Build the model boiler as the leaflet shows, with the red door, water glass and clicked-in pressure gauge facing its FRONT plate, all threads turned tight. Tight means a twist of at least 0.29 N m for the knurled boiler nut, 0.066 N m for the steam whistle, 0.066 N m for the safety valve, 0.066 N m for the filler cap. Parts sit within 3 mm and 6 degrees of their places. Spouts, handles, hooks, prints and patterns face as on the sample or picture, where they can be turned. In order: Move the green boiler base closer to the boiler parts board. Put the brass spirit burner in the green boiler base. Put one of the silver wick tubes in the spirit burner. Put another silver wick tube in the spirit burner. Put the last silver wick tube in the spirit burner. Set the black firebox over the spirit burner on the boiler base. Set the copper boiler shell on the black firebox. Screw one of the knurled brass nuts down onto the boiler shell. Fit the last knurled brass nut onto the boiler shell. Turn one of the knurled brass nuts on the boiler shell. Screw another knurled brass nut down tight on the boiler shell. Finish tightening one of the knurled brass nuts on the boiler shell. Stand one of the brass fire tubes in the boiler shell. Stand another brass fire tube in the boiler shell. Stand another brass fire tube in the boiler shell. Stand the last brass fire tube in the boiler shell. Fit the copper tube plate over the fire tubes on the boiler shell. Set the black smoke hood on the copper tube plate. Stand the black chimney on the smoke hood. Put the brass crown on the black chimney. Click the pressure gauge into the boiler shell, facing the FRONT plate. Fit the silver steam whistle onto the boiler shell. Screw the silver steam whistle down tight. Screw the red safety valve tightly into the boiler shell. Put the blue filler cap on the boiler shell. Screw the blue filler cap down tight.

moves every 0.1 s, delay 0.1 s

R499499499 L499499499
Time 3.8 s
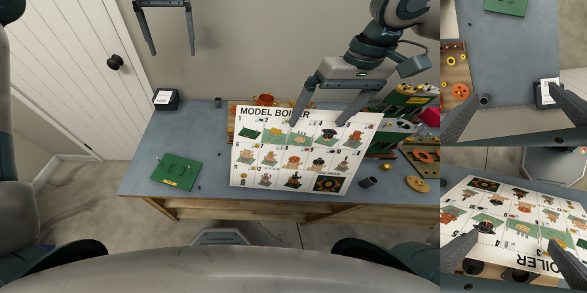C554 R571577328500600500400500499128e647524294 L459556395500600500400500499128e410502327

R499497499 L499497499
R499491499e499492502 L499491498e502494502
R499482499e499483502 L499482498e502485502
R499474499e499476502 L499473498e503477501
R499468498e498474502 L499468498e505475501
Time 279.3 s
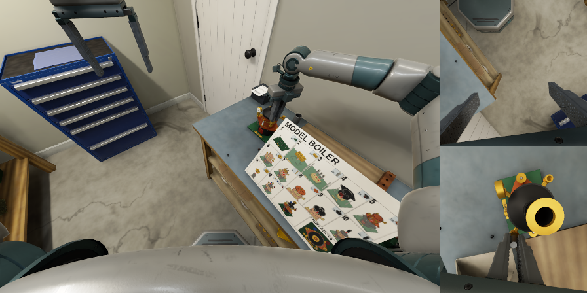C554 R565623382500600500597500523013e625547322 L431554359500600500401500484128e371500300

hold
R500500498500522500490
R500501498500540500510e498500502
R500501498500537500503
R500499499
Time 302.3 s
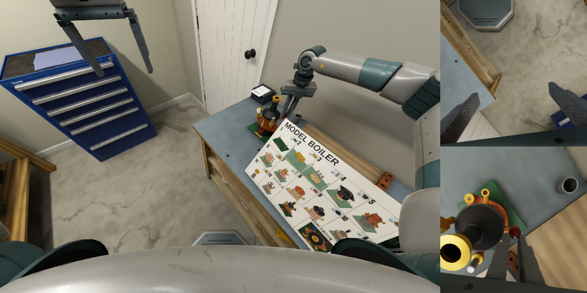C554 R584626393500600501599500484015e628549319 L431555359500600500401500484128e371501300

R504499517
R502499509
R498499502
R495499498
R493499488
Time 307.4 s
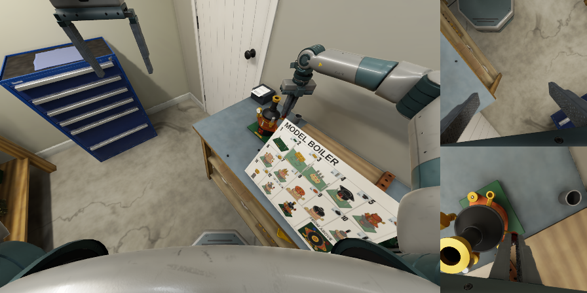C554 R584626395500600500600500499010e626550321 L431555359500600500401500484128e371501300

R499499499500539500500
R499500499500535500500
R499500499500519500500
hold
hold
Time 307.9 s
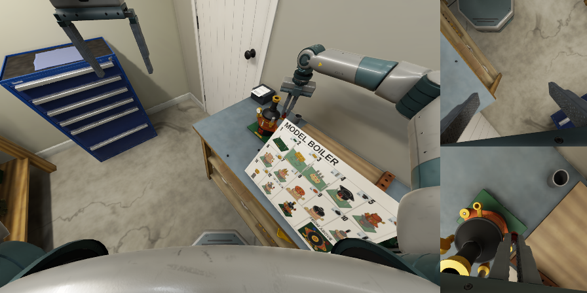C554 R584626395500600500593500464010e626550321 L431555359500600500401500484128e371501300

hold
R499500499501508500500
R499500499501514500500
R499500499500513500500e498498502
hold
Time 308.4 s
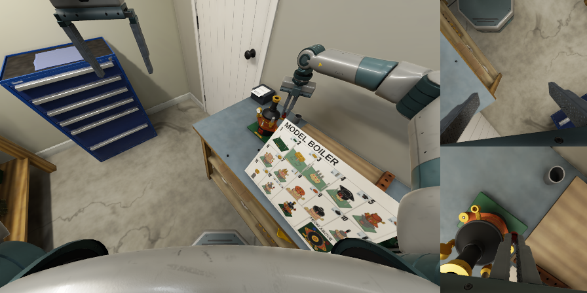C554 R584626395500600500589500454009e626550321 L431555359500600500401500484128e371501300

hold
hold
hold
R499501499500500500510
R499501499500500500508
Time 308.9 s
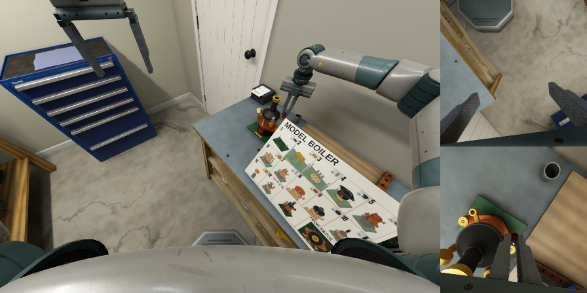C554 R584626395500600500586500449010e626549321 L431555359500600500401500484128e371501300

hold
R500498499
hold
hold
hold
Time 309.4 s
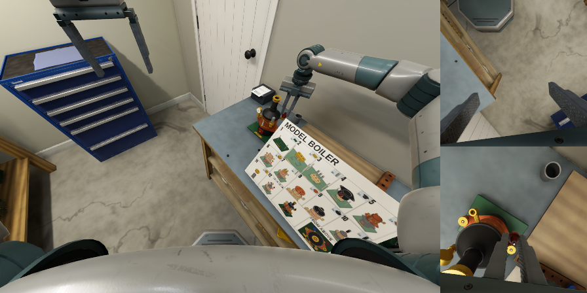C554 R584626395500600500586500449018e626549321 L431555359500600500401500484128e371501300

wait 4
R501499498
hold
hold
hold
R499490499
R500479499
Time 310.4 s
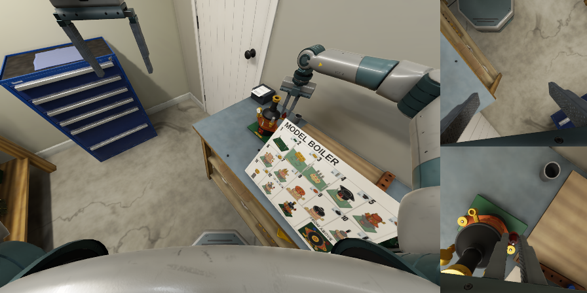C554 R584626395500600500586500449018e626549321 L431555359500600500401500484128e371501300

R501468496
R502464491500499500500
R504472485500498500500
R507484478500497500504
R512496465500495500500
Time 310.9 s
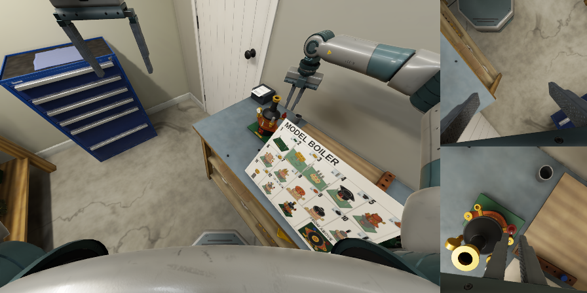C554 R585614393500600500587500450018e628543319 L431555359500600500401500484128e371501300

R516502454500494500500
R519506446500493501500
R520507442499492501504
R520508441499492500500e534502458
R519509441499492500500
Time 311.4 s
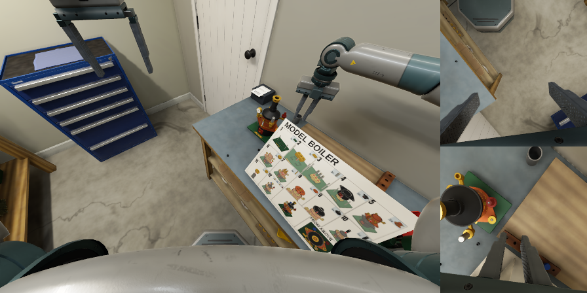C554 R592615373500600501591500459026e643544304 L431555359500600500401500484128e371501300

R519509441499492500500
R519509441499492500505
R520509440499492500500
R519510442499492500500
R517514448499492500500
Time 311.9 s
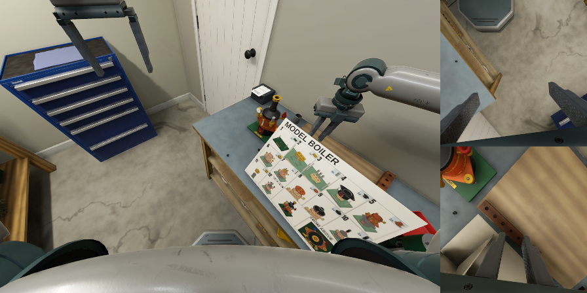C554 R601619346500600501596500471031e657546282 L431554359500600500401500484128e371501300

R514519457499494500500
R510530469499496500500
R506540481499497500500e504508489
R502549490e500510500
R500552496e497510509
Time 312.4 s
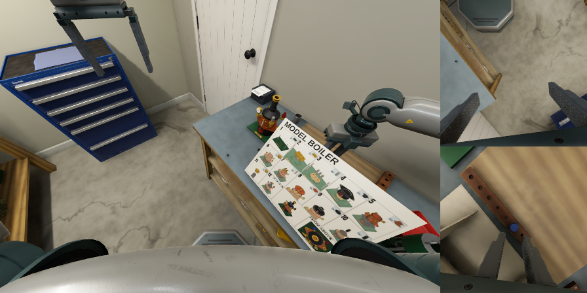C554 R607628330500600500598500479031e664551267 L431554360500600500401500484128e371501301

R499545498e497512509
R499533499e497508509
R500518499e499505504
hold
hold
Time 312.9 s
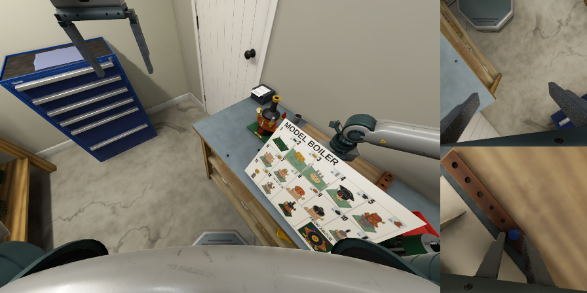C554 R607649328500600500598500480031e662555270 L431555359500600500401500484128e371501301

hold
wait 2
R499499500
R498499500
hold
hold
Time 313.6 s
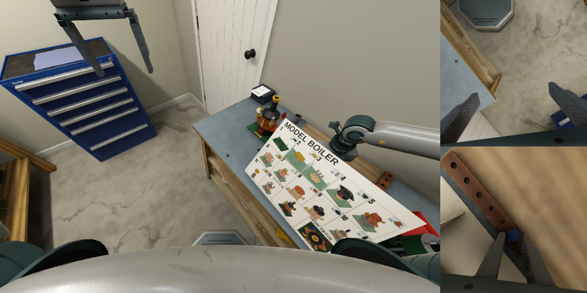C554 R607650328500600500598500480031e662555270 L431555359500600500401500484128e371501301

hold
R500506499
R500513499
R500518499
R499517499
